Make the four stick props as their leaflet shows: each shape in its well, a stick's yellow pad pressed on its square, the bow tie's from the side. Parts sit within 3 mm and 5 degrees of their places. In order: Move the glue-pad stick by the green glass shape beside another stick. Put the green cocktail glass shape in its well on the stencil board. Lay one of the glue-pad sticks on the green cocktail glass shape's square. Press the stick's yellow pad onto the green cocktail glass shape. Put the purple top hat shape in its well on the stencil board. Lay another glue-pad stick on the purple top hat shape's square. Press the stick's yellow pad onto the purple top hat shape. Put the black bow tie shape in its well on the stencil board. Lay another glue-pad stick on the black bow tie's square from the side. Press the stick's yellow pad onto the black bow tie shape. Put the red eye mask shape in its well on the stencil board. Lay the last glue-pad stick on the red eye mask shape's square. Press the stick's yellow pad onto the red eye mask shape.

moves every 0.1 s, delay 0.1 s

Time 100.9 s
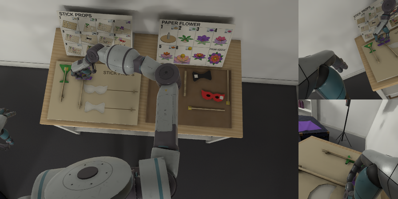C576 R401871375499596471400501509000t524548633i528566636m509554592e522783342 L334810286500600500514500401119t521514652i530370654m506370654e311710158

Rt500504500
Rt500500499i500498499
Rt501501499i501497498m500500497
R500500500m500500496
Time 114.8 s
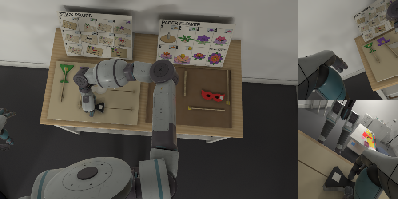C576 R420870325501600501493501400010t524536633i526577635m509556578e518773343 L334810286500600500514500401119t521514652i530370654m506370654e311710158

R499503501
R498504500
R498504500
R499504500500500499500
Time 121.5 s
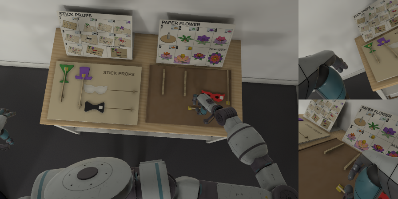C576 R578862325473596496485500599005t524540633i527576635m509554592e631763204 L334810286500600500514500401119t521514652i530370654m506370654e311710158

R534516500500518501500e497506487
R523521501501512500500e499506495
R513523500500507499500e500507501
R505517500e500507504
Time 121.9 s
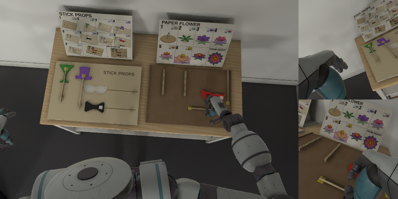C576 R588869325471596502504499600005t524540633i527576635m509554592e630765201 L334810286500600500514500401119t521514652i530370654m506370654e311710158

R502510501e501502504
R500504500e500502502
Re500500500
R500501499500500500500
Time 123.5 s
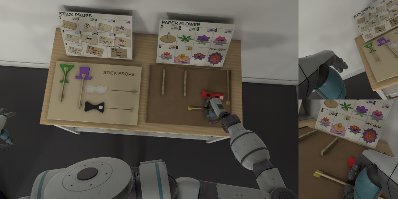C576 R589876326472596501506501600005t524540633i527576635m509554592e631764207 L334810286500600500514500401119t521514652i530370654m506370654e310710158

R500502500
R500502500e501495504
R500502500e501494507
R500503500e501494507
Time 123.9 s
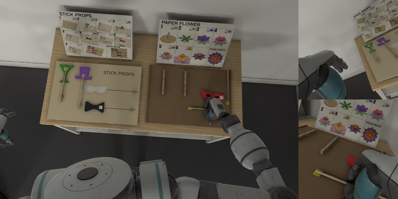C576 R589877326472596501506501600004t524540633i527576635m509554592e632762208 L334810286500600500514500401119t521514652i530370654m506370654e310710158

R500500501e500502498
Re500502496
hold
hold
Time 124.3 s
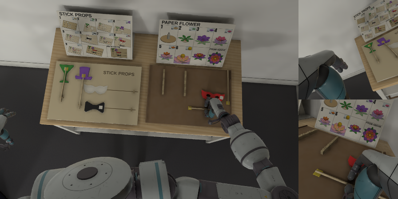C576 R589877326472596501506501600004t524540633i527576635m509554592e632762208 L334810286500600500514500401119t521514652i530370654m506370654e310710158

hold
R500500500
Rt500502500i500498500
Rt500505500i500496501
Ri500496501
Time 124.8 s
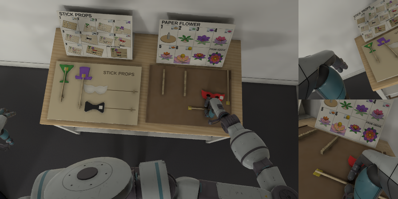C576 R589877326472596501506501600001t524542633i527574635m509554592e632762208 L334810286500600500514500401119t521514652i530370654m506370654e310710158

Rt500504500i501495500
Rt500503500i501494500
Rt500503500i501495500
Rt500503500i500496500
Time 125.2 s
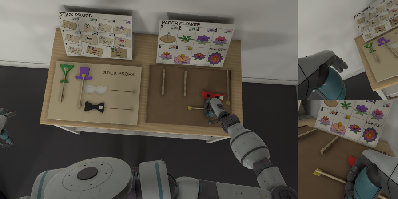C576 R589877326472596501506501600000t524547633i528568636m509554592e632762208 L334810286500600500514500401119t521514652i530370654m506370654e310710158

Rt500499499i500499499
Rt500501498i500498498m500500498
Rt500501499m500500496
Rt500502500i500497499
Rm500500496
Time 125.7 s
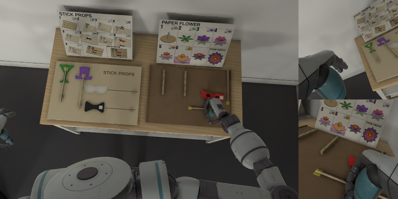C576 R589877326472596501506501600000t524547633i528567635m509554589e632762208 L334810286500600500514500401119t521514652i530370654m506370654e310710158

hold
Rm500500498
R500500499
R500496499
R500492500
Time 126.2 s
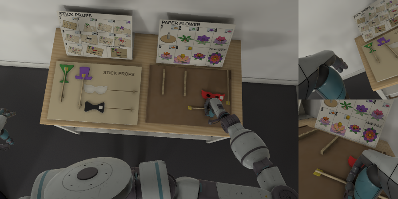C576 R589877326472596501506501600000t524547633i527567636m509554586e632762208 L334810286500600500514500401119t521514652i530370654m506370654e310710158

R500489500
R499488500
R499487500
R500488500
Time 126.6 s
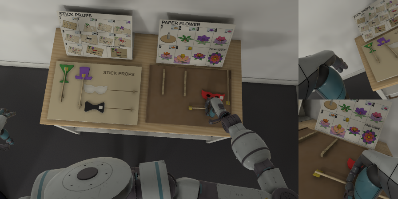C576 R589871326472596501506501600000t524547633i527567636m509554586e631760205 L334810286500600500514500401119t521514652i530370654m506370654e310710158

R501493500
hold
hold
R498494501e499503497
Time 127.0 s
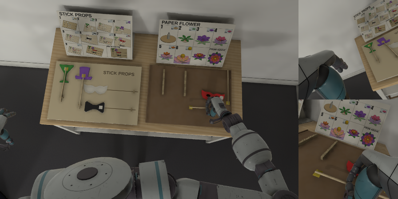C576 R589869326472596501506501600000t524547633i527567636m509554586e631760205 L334810286500600500514500401119t521514652i530370654m506370654e310710158

R495487502
R486483506
R476483510
R465488516
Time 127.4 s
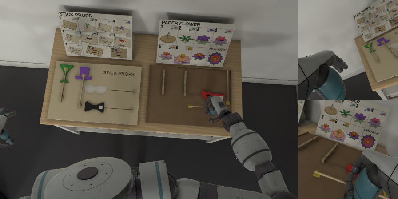C576 R583863328472596501506501600000t524547633i527567636m509554586e631761204 L334810286500600500514500401119t521514652i530370654m506370654e310710158

R456494521e504511529
R451498523e505507540
R450499522e504496551
R449500519e501492555
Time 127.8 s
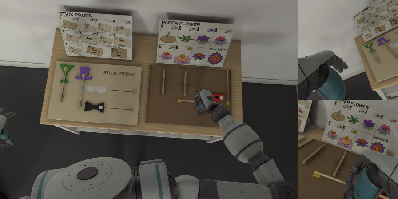C576 R566861336472596501506501600000t524547633i527567636m509554586e633763222 L334810286500600500514500401119t521514652i530370654m506370654e310710158

R448500517e499492557
R446500514500500501500
R445500511
R446500510
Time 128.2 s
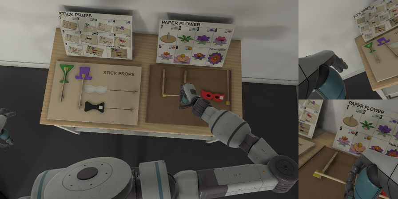C576 R540861344471596501506501600000t524547633i527567636m509554586e631761246 L334810286500600499514499401119t521514652i530370654m506370654e310710158

R446500507
R445500503
R445500499500501500500e479503556
R445500495e476502556
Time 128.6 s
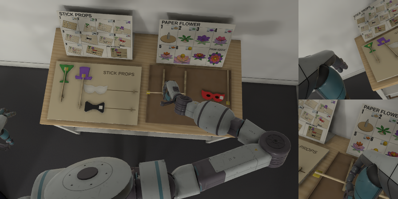C576 R519861346471596501507501600000t524547633i527567636m509554586e624762270 L334810286500600499514499401119t521514652i530370654m506370654e310710158

R447500492
R447500489
R447500486e467510550
R447500483e463510550
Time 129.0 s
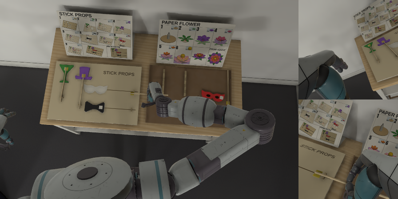C576 R496861343471596501508501600000t524547633i527567636m509554586e611765293 L334810286500600499514499401119t521514652i530370654m506370654e310710158

R448500482e460513548
R449501479e457516545
R450501477e453517543
R453502478500500500500e452519538
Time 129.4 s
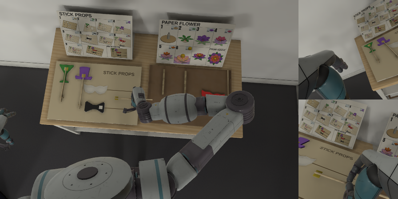C576 R470861333471596502508501600000t524547633i527567636m509554586e593771313 L334810286500600499514500401119t521514652i530370654m506370654e310710158

R457506479e453521533
R466512483e461521524
R476517488e470520515
R487517494e483516507
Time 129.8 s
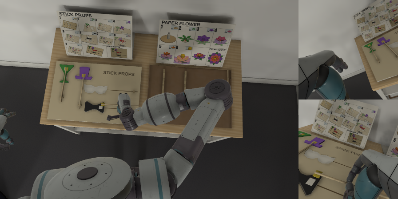C576 R455866326471596501508501600000t524547633i527567636m509554586e576780324 L334810286500600499514500401119t521514652i530370654m506370654e310710158

R495514498e493511502
R499508499e498505500
hold
hold
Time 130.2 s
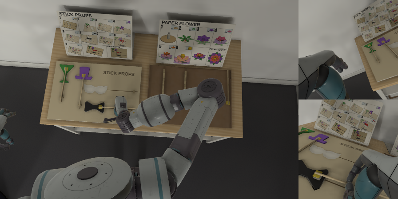C576 R454870325471596501508501600000t524547633i527567636m509554586e573783325 L334810286500600500514500401119t521514652i530370654m506370654e310710158

hold
R501501500499501501500
R502502499499502502500
R502503499
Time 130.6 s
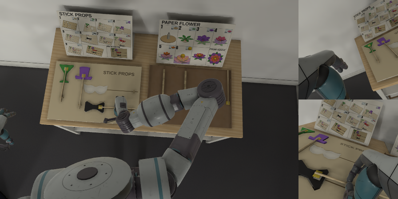C576 R454870325470595501509502600000t524547633i527567636m509554586e574784324 L334810286500600500514500401119t521514652i530370654m506370654e310710158

R501503499500501501500
R500503500
R499503500
hold
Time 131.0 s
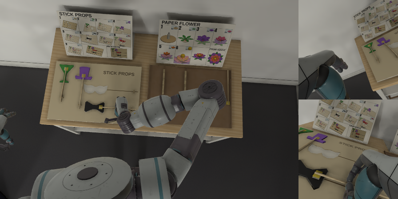C576 R454871325469595501510502599000t524547633i527567636m509554586e575785323 L334810286500600500514500401119t521514652i530370654m506370654e310710158

hold
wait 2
R500501500
hold
R500502500
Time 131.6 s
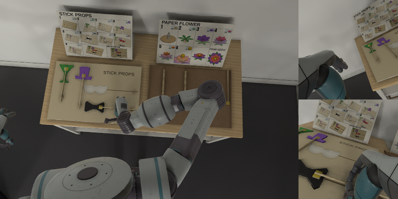C576 R454872325469595501510502600000t524547633i527567636m509554586e575785323 L334810286500600500514500401119t521514652i530370654m506370654e310710158

R500503500
R500503500
hold
hold
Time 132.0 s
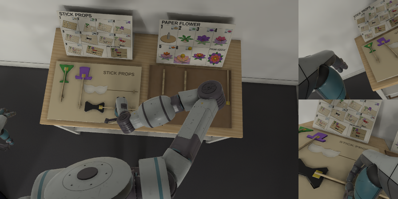C576 R454873325469595501510502600000t524547633i527567636m509554586e574786323 L334810286500600500514500401119t521514652i530370654m506370654e310710158

Rt501502499i500499500m500500499
Rt500501500m500500499
Rt500499500i500501500m500500501
Rm500500501
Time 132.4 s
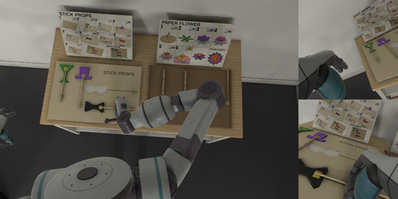C576 R454873325469595501510502600000t524547633i527567636m509554586e574786323 L334810286500600500514500401119t521514652i530370654m506370654e310710158

Rt500498500i500502500
Rt500496500i499505500m500500502
Rt500493500i499508500m500500504
Rm500500505
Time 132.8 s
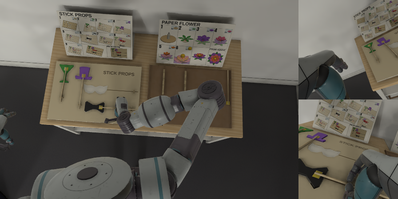C576 R454873325469595501510502600003t524541633i527574636m509554589e574786323 L334810286500600500514500401119t521514652i530370654m506370654e310710158

Rt500497500
Rm499500502
hold
Rt500501500m500500501
R500499500
R499496500
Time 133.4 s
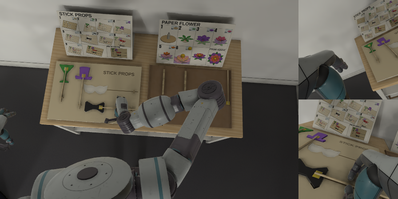C576 R454873325469595501510502600005t524540633i526576636m509554592e574786323 L334810286500600500514500401119t521514652i530370654m506370654e310710158

R497492500t500502500i500497500
R486491501t500505500i500494500e486496510
R474492502i501494500e473500516
R465496502t500504500i501494499e464505518
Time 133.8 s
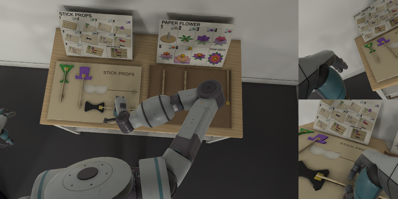C576 R450870325469595501510502600000t524543633i527572636m509554593e569785327 L335810286500600500514500401119t521514652i530370654m506370654e310710158

R462500501t500503500i501494500e461508517
R464502501t500503500i500496500e462509514
R469505501t500504500e468510510
R482503501t500504500e482506505
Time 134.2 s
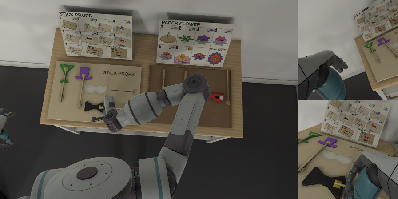C576 R435870326469595501510502600000t524547634i528566636m509554593e553789333 L334810286500600499514499401119t521514652i530370654m506370654e310710158

Rt500500499i500498499
Rt501501498i501497498m500500498
Rm500500496
hold
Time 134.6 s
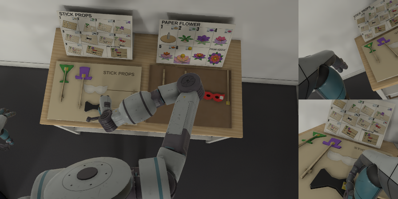C576 R432870326469595501510502599000t524548633i528565635m509554591e551789333 L334810286500600500514500401119t521514652i530370654m506370654e310710158

R499502500m500500496
R499503500t500502500
R500503499m500500497
R500504499
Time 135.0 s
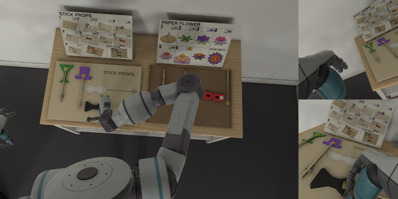C576 R431871326469595501510502600000t524548633i528565635m509554586e551790333 L334810286500600500514500401119t521514652i530370654m506370654e310710158

R500505500
R500505500
R501506500i500497499
R501507501
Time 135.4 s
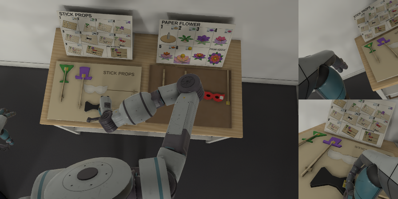C576 R431872326469595502510501600000t524548633i528564634m509554585e551791333 L334810286500600500514500401119t521514652i530370654m506370654e310710158

hold
R501506500
Ri500499501
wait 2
R501496500e501495502
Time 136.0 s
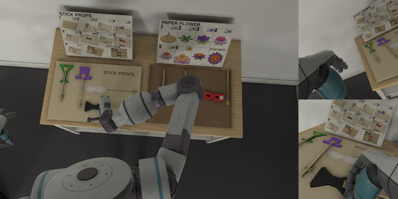C576 R431873326469595502510501600000t524547633i528563633m509554585e551791333 L334810286500600500514500401119t521514652i530370654m506370654e310710158

R504486500e504489503
R509477502t500497500i499504500m500500502e511483501
R518474504500500499500t500489501i498515501m500499504e520479498
R531479508500500498500t500483501i498517500m500499505e533477493
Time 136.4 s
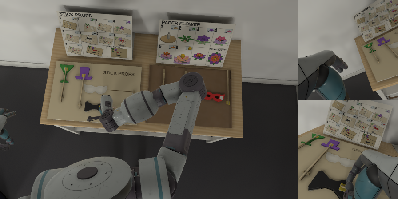C576 R437863327470595502510501599002t524541634i527574636m509553588e556785333 L334810286500600500514500401119t521514652i530370654m506370654e310710158

R543488511499500498500t500485502i498516500m500499504e545478485
R550494513499501497500t500491501i499510500m500501504e551480479
R552497513500501497500t500497499i499505500e551481475
R552500512500501497500e550482472
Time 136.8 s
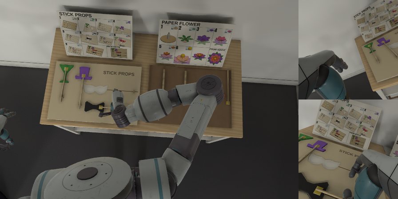C576 R456861332473596501511502599020t524529635i525586636m509554593e577776324 L334810286500600500514500401119t521514652i530370654m506370654e310710158

R552500512500501497500e549483468
R552500512499501497500e548484465
R553500512499501497500e546484462
R553500511500501497500e542485460
